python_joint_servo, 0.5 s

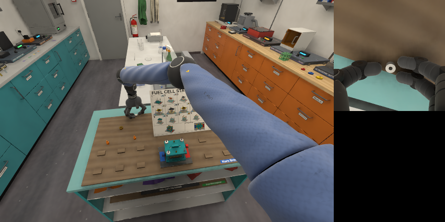R joints 89 -11 -121 45 -66 19 37, 928 177 11, 1 0 -100, -39 92 -1, 26, tips 0 -25 159, 15 23 160, -15 23 160. Torso joints 777. Base. Head -4 42. Camera 142 -6 759, 74 -5 -67, -6 -100 0
arm.servo_j([1.553, -0.186, -2.106, 0.785, -1.159, 0.339, 0.648])
arm.gripper.move(0.026)
arm.move_thumb(0.000, -0.025, 0.159)
arm.move_index(0.015, 0.023, 0.160)
arm.move_middle(-0.015, 0.023, 0.160)
torso.move(0.777)
base.move(0.000, 0.000, 0.000)
head.move(-0.063, 0.733)

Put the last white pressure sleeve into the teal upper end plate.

arm.servo_j([1.554, -0.184, -2.104, 0.790, -1.159, 0.337, 0.650])
arm.gripper.move(0.011)
arm.move_thumb(0.000, -0.018, 0.159)
arm.move_index(0.015, 0.014, 0.160)
arm.move_middle(-0.015, 0.016, 0.160)
head.move(-0.066, 0.733)
